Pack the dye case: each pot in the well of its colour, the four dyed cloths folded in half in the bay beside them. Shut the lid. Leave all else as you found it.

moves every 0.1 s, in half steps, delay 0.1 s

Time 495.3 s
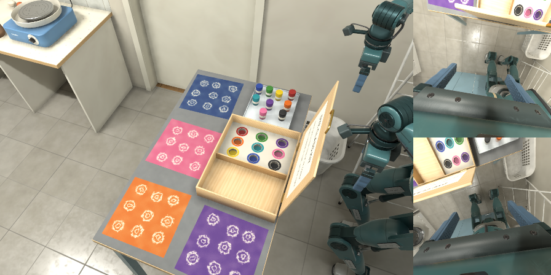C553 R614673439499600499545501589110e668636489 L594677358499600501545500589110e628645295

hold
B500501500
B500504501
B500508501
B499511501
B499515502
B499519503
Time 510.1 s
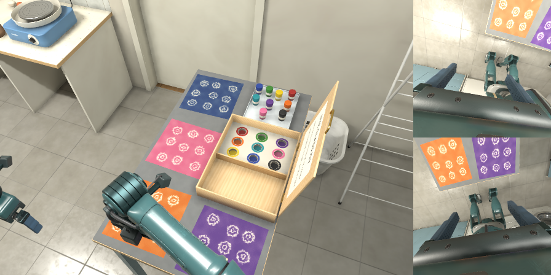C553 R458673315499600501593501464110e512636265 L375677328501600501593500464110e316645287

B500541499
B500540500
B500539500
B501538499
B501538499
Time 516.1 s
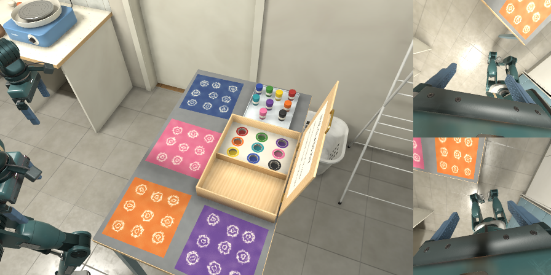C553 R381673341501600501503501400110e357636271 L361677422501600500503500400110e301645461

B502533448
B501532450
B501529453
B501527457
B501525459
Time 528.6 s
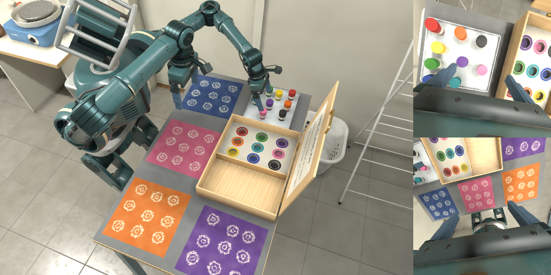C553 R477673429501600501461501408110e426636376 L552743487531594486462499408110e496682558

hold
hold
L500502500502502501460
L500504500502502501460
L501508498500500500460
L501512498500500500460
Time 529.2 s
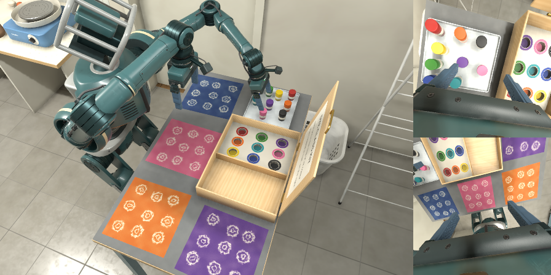C553 R477673429501600501461501408110e426636375 L553743487531594487461500408099e496681557

L499518497500500500460
L499522497
L499526496
L501528496
L499534497
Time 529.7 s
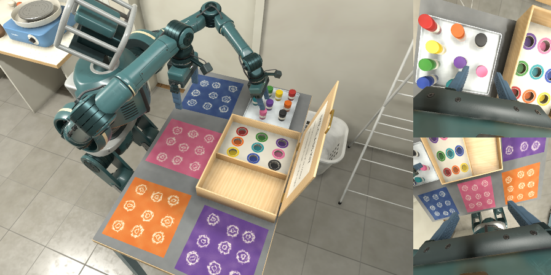C553 R477673429501600501461501408110e426636375 L553748486531594487461500408054e497683556

L499538497
L499538497
L500536500
L500532500
L500524500
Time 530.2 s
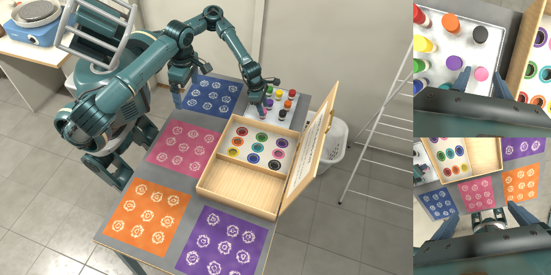C553 R477673429501600501461501408110e426636375 L552758485531594487461500408050e498687555

L500516500
L500508500
L500504500
hold
hold
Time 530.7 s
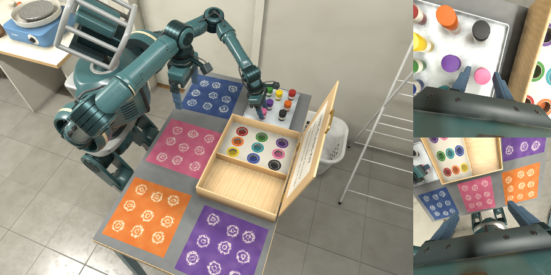C553 R477673429501600501461501408110e426636375 L553762485531594487461500408050e499688554

L500500500500500500474
hold
hold
hold
hold
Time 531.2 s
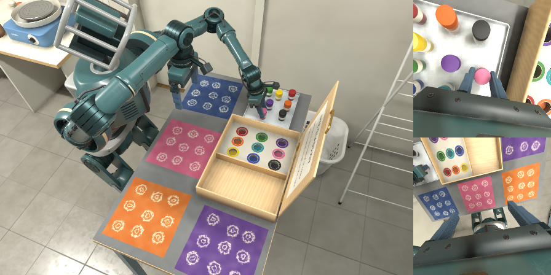C553 R477673429501600501461501408110e426636375 L553762485531594487461500408032e499688554

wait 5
L500494500
L500490500
L500480500
L501470498
L501458498
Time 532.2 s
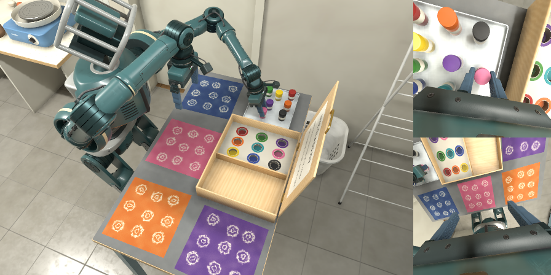C553 R477673429501600501461501408110e426636375 L553760485531594487461500408032e498688555

L500452500
L503440499e495476503
L502432494e497470497
L506432475
L510440453
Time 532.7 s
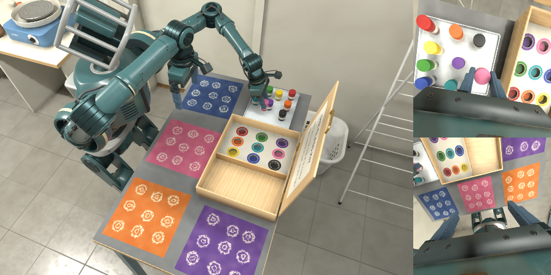C553 R477673429501600501461501408110e426636376 L553746485531594487461500408032e497682556

L513464431
L515486419
L516498415
L516500415
L516500415499500497500
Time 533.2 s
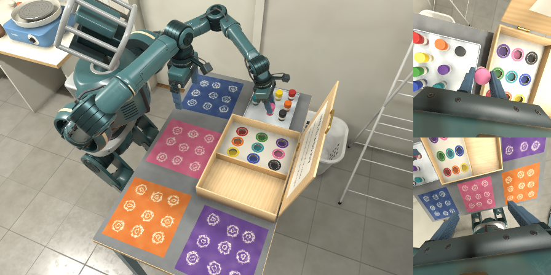C553 R477673429501600500461501408110e426636376 L556737466531594487461500408032e504678540

L514502414
L514500414
L516502415e504500411
L515508419e499504414
L512518426e498516420
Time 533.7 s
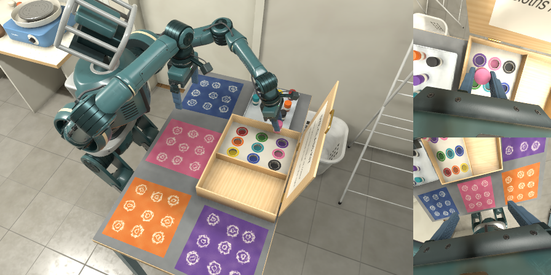C553 R477673429501600500461501408110e426636376 L560737443531594487461500408032e508679517

L510534447e497526441
L508548469e501534463
L502550486e501528484
L499546496
L500536500
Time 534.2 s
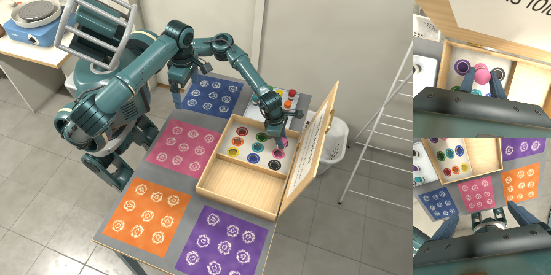C553 R477673429501600500461501408110e426636376 L563747431531594487461500408032e508685502

L499528502
L499520502
L499512502
L500506500
hold
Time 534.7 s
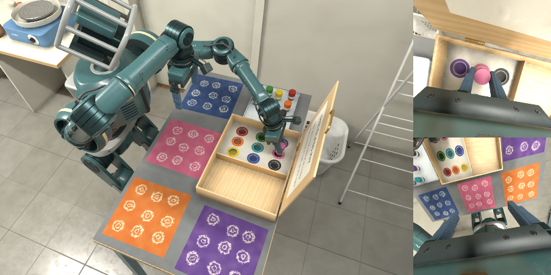C553 R477673429501600501461501408110e426636376 L563754431532594486461500408032e508689502

hold
L500498500
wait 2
L498502499
L496506501
L496508501
L497508501
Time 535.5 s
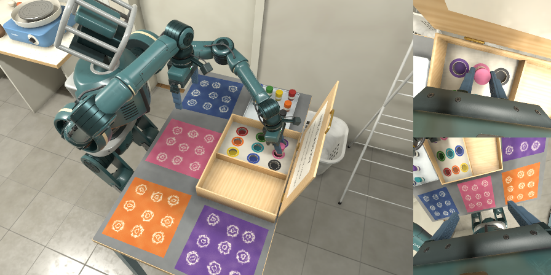C553 R477673429501600501461501408110e426636376 L562755431532594487461500408032e508689502

L500510500
L500512500
L500512500
L500510500
L500510500
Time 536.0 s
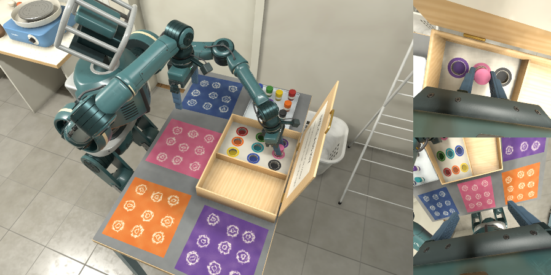C553 R477673429501600501461501408110e426636376 L562757431532594486461500408032e508690502

L500512500
L500512500
L500510500
L500500500
hold
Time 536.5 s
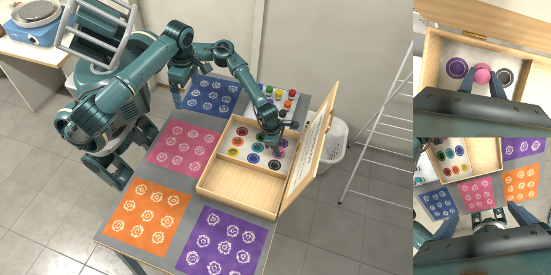C553 R477673429501600501461501408110e426636376 L562760431532594486461500408032e508692502

L500500500
hold
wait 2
L500500500500500500510
hold
hold
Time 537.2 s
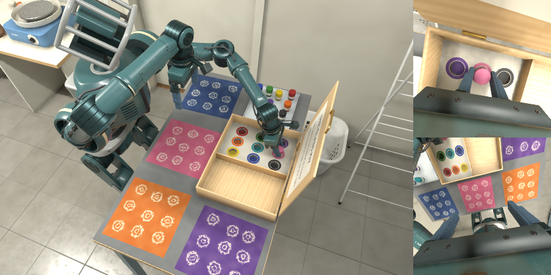C553 R477673429501600501461501408110e426636376 L562760431532594486461500408039e508692502

hold
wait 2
L500496500
L500490500
L500482500
L500474500
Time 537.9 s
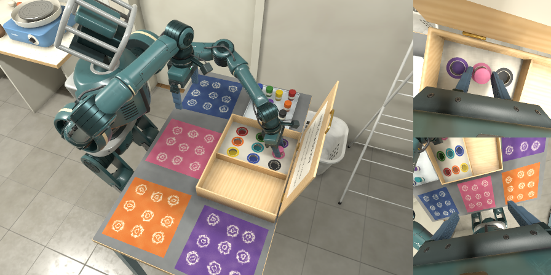C553 R477673429501600501461501408110e426636376 L562758431532594486461500408042e508691502

L500464500
L499454502
L501446509
L506444521500500500509
L513458546
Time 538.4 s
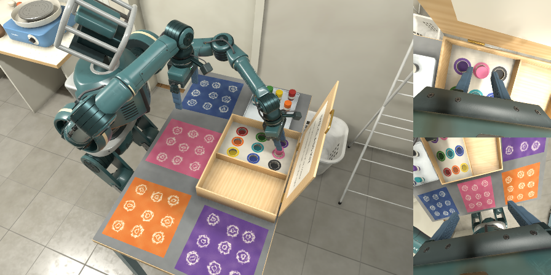C553 R477673429501600501461501408110e426636376 L562747432532594486461500408042e508686504

L518478570
L521492586
L521500588
L522502593502500501500
L522504591
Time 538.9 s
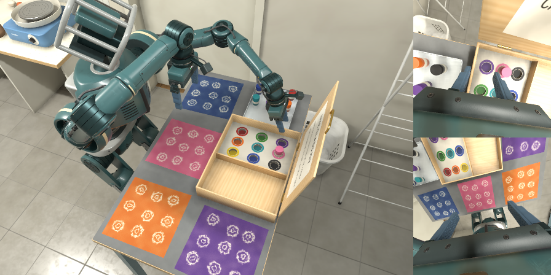C553 R477673429501600501461501408110e426636376 L567742453532594486461500408051e508682521

L521502588
L520504584
L517508579e488500551
L516518570
L511532552
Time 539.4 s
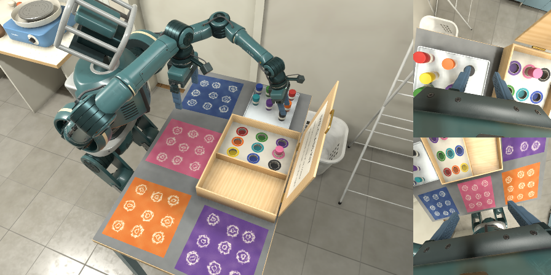C553 R477673429501600501461501408110e426636376 L572744475532594487461500408051e505683537

L506546533
L503550516
L501546504
L500542500
L500536500
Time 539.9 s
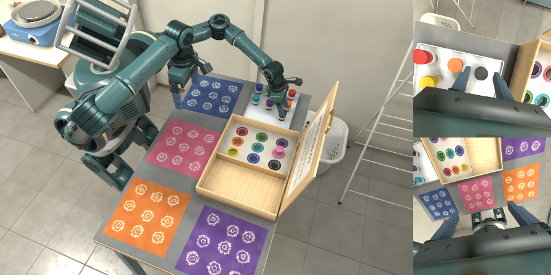C553 R477673429501600501461501408110e426636375 L574756481532594487461500408051e505688542

L500528500
L499522502
L500514500
L500508500
hold
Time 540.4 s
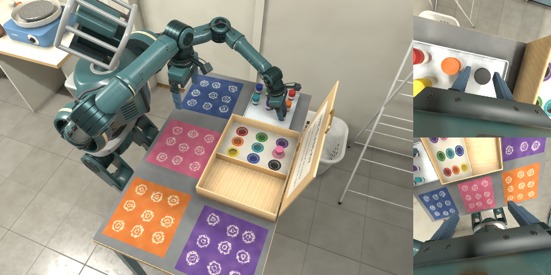C553 R477673429501600501461501408110e426636376 L574762481532594487461500408051e505691541

hold
L500500500500500500473
hold
hold
hold
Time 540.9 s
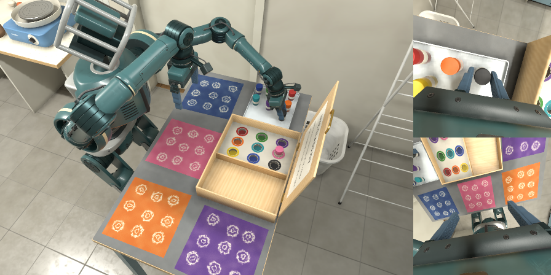C553 R477673429501600501461501408110e426636376 L574762481532594487461500408033e505692541

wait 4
L500496500
L500490500
L500480500
L500472500
L501462498
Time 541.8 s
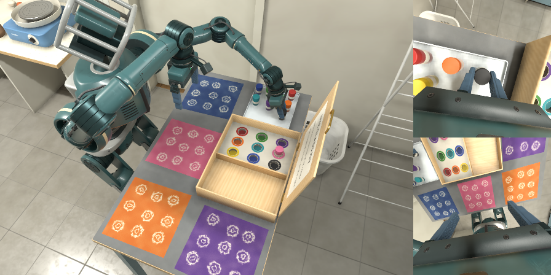C553 R477673429501600501461501408110e426636376 L574760482532594487461500408032e505691541

L501454498
L501442498
L499436496
L496432480
L490438459e504466474
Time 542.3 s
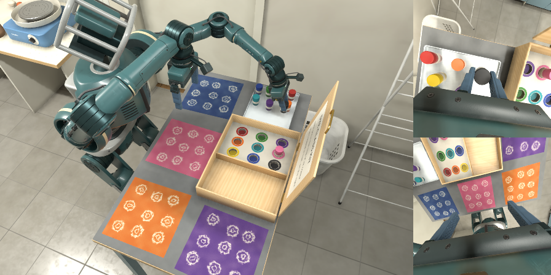C553 R477673429501600501461501408110e426636376 L574746481532594487461500408032e504686542

L482458436
L477482420
L473496410
L474500408
L474500408
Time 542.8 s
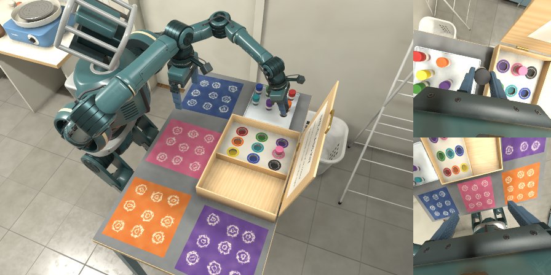C553 R477673429501600500461501408110e426636376 L569737464532594487461501408032e506680531

L475500411
L475500411
L473500410
L474500415
L477498418e489496427
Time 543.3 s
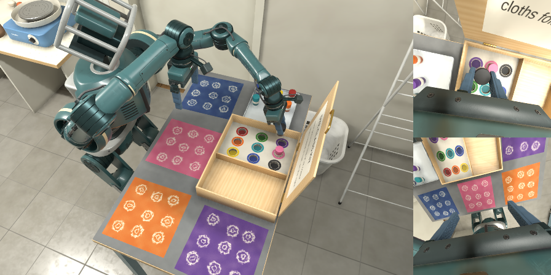C553 R477673429501600500461501408110e426636376 L562737439531594487461501408032e508680512

L479502425
L481506433
L483522447
L488538463
L495544482
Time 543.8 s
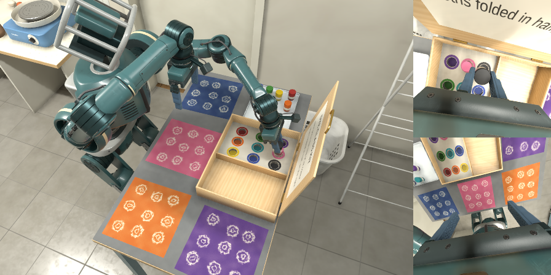C553 R477673429501600500461501408110e426636376 L556739420531594487461501408032e505682494

L498544493
L500538500
L498536499
L500528500
L500520500
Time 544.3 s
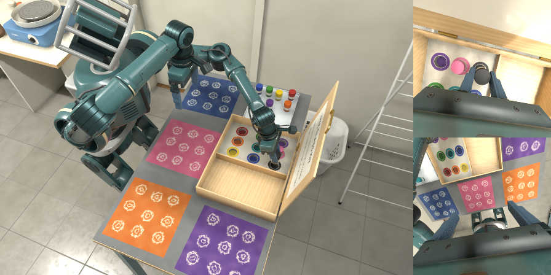C553 R477673429501600501461501408110e426636376 L556751417532594487461500408032e505688491

L499514502
L499508502
hold
L500500500
hold
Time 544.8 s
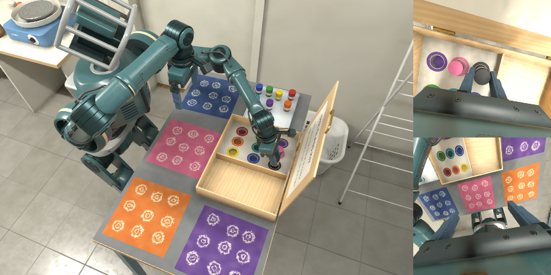C553 R477673429501600501461501408110e426636376 L556754417532594487461500408032e505690491

hold
L500502500
L500506500
L502510501
L502510501
L500510500
L498512499
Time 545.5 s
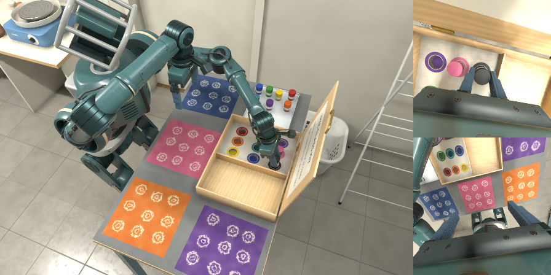C553 R477673429501600501461501408110e426636376 L556756417532594487461500408032e505691490

L498512499
L500510500
L500508500
L500508500
L499506502
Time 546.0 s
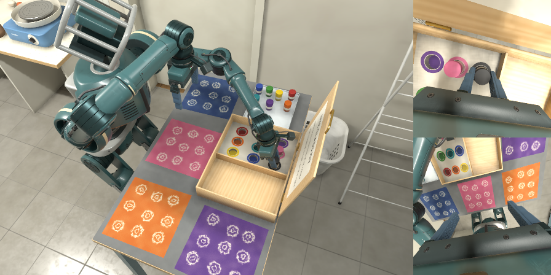C553 R477673429501600501461501408110e426636376 L556759417532594487461500408032e505692490

L499506502
L500506500
hold
L500504500
L500504500
L500500500
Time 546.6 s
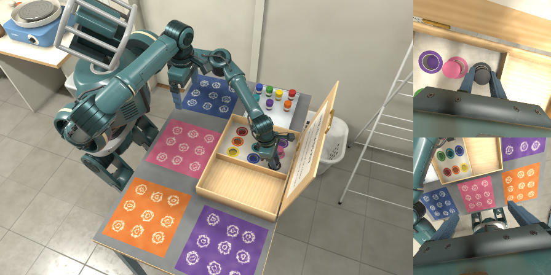C553 R477673429501600501461501408110e426636376 L556760417532594487461500408032e505693490

hold
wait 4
L500500500500500500510
L500500500500500500508
hold
hold
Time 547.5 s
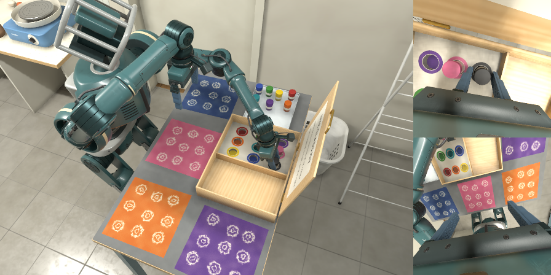C553 R477673429501600501461501408110e426636376 L556760417532594487461500408040e505693490

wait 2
L500496500
L500494500
L500486500
L500480500
L500472500
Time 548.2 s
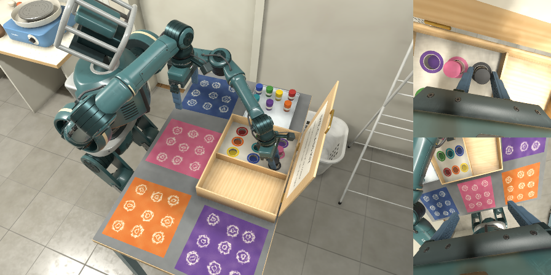C553 R477673429501600501461501408110e426636376 L556759417532594487461500408040e505692490

L500466500
L500458500
L501454504
L503452518
L504456535
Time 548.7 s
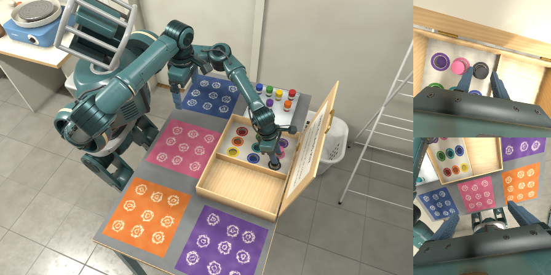C553 R477673429501600501461501408110e426636376 L556749418532594487461500408040e505687492

L506472554
L505488571500500500511
L506498583
L508500588
L507502592
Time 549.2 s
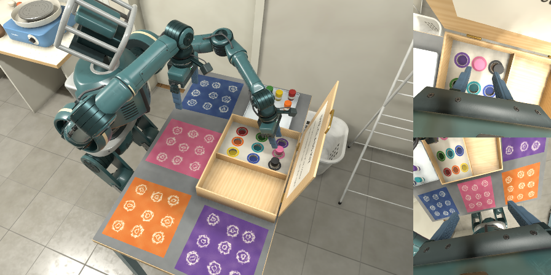C553 R477673429501600501461501408110e426636376 L557742433532594487461501408051e508681508

L508502595
L508502595
L507502592
L506502594e481494580
L507502592
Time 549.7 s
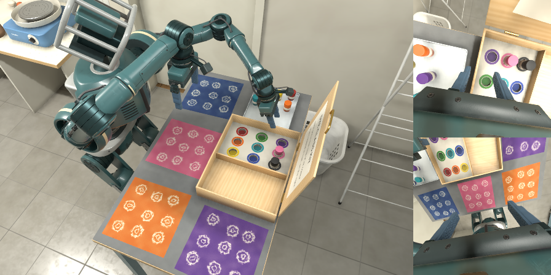C553 R477673429501600501461501408110e426636376 L559743459532594487461500408051e506681532

L508500588499500502500
L507502584
L507500580
L506502575
L505504571
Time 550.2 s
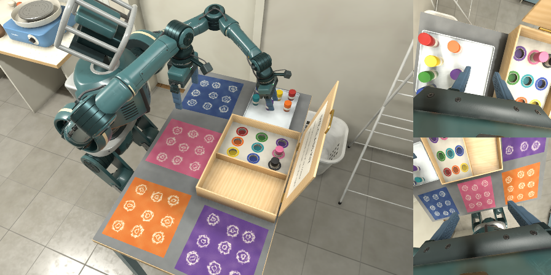C553 R477673429501600501461501408110e426636376 L561743482532594486461500408051e500682551

L505510564
L504522549
L501536536
L500544519
L500544508
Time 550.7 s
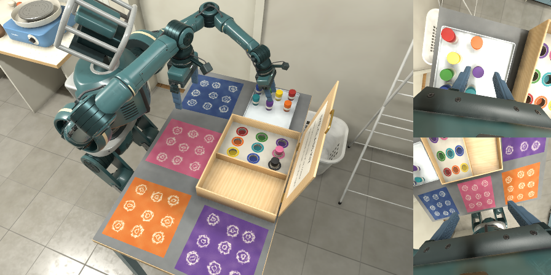C553 R477673429501600501461501408110e426636376 L562748497532594486461500408051e494686560

L501540503e503508497
L500536500e504502495
L500530500
L500526500
L500520500
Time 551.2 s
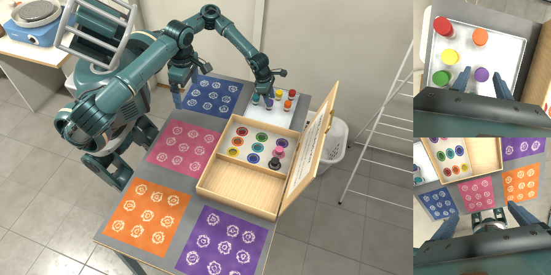C553 R477673429501600501461501408110e426636376 L562758498531594487461500408051e495688560

L498516499
L500510500
L500506500
hold
hold
